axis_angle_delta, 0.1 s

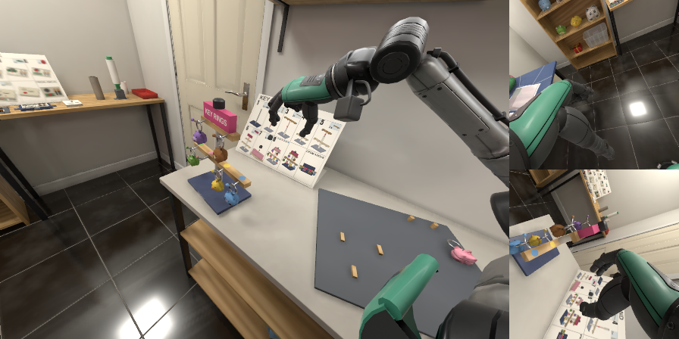R 476 -335 1088, 39 -32 -86, 83 53 18, 58, tips 15 10 124, 23 83 126, 6 83 125, -10 41 66, -22 39 60. L 252 462 1118, 11 -17 -98, -82 -57 1, 96, tips 15 12 123, 21 -106 124, 4 -106 125, -13 -107 122, -28 -104 102. Base. Head -31 23. Camera 184 -48 1221, 68 -47 -56, -50 -86 12

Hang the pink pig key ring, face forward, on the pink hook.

right position: -2.1 -5.7 -0.7; rotation: 0.50 -0.76 0.41 2.4; gripper: 5.8; thumb: 0.0 -0.1 0.0; index: 0.0 0.0 0.0; ring: 0.0 0.0 0.0; little: 0.0 0.0 -0.1
left position: 0.0 0.1 0.0
base: 0.0 0.0 0.0
